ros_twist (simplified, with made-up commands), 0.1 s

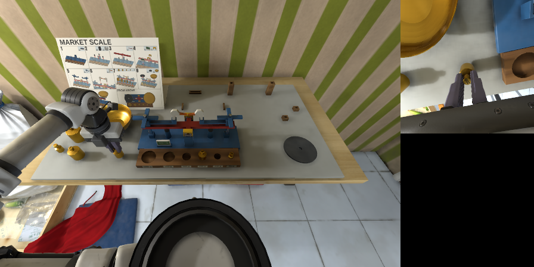R 580 307 66, 0 0 -100, 1 -100 0, 14. Base. Head 0 52. Camera 246 0 585, 61 0 -79, 0 -100 0

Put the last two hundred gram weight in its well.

twist: {linear: {x: -0.006, y: -0.186, z: 0.102}, angular: {x: 0.00, y: 0.00, z: -0.04}}
gripper: {position: 0.000}
cmd_vel: {linear: {x: 0.000, y: 0.000}, angular: {z: 0.00}}
head: {pan: 0.00, tilt: 0.00}
